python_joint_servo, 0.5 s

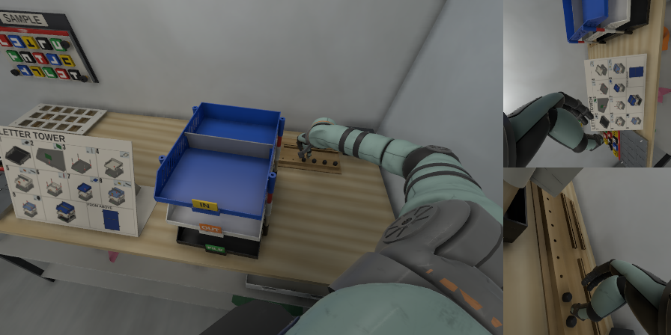R joints 21 68 -33 73 54 -48 42, 475 -580 75, -6 -24 -97, 97 -24 0, 33, tips 12 16 104, 18 62 105, 4 62 105. L joints 68 76 -49 122 81 -79 14, 508 243 396, 55 44 -71, -53 84 11, 28, tips 13 -19 105, 18 -59 106, 3 -59 105. Torso joints 360. Base. Head -34 46. Camera 74 -47 670, 55 -39 -73, -56 -83 2
right.servo_j([0.360, 1.179, -0.581, 1.276, 0.950, -0.845, 0.726])
right.gripper.move(0.033)
right.move_thumb(0.012, 0.016, 0.104)
right.move_index(0.018, 0.062, 0.105)
right.move_middle(0.004, 0.062, 0.105)
left.servo_j([1.184, 1.333, -0.853, 2.131, 1.409, -1.371, 0.250])
left.gripper.move(0.028)
left.move_thumb(0.013, -0.019, 0.105)
left.move_index(0.018, -0.059, 0.106)
left.move_middle(0.003, -0.059, 0.105)
torso.move(0.360)
base.move(0.000, 0.000, 0.000)
head.move(-0.600, 0.800)

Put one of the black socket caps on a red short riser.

right.servo_j([0.360, 1.166, -0.585, 1.262, 0.930, -0.837, 0.726])
left.move_index(0.018, -0.059, 0.105)
head.move(-0.599, 0.799)
